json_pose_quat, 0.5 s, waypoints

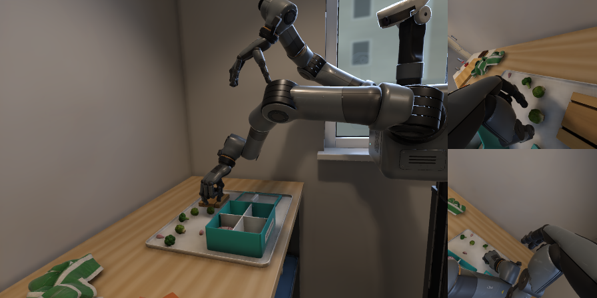R 503 51 477, 0 0 -100, 100 0 0, 96, tips 17 -13 122, 29 106 123, 6 107 125, -18 107 121. L 658 68 60, 0 0 -100, -53 -85 0, 19, tips 17 -22 123, 26 -71 125, 6 -44 75, -13 -41 67. Base. Camera 271 928 427, 35 -92 -19, -94 -35 -6
{"right": {"position": [0.503, 0.051, 0.477], "rotation": [0.000, 0.707, 0.707, 0.000], "gripper": 0.096, "thumb": [0.017, -0.013, 0.122], "index": [0.029, 0.106, 0.123], "middle": [0.006, 0.107, 0.125], "ring": [-0.018, 0.107, 0.121]}, "left": {"position": [0.658, 0.068, 0.060], "rotation": [0.000, 0.962, -0.273, -0.001], "gripper": 0.019, "thumb": [0.017, -0.022, 0.123], "index": [0.026, -0.071, 0.125], "middle": [0.006, -0.044, 0.075], "ring": [-0.013, -0.041, 0.067]}, "base": [0.000, 0.000, 0.000]}

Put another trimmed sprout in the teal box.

{"right": {"position": [0.504, 0.051, 0.477]}, "left": {"position": [0.667, 0.077, 0.025], "rotation": [0.004, 0.961, -0.277, 0.001], "gripper": 0.025, "thumb": [0.017, -0.018, 0.123], "index": [0.026, -0.075, 0.125], "middle": [0.006, -0.044, 0.074], "ring": [-0.013, -0.041, 0.066]}}
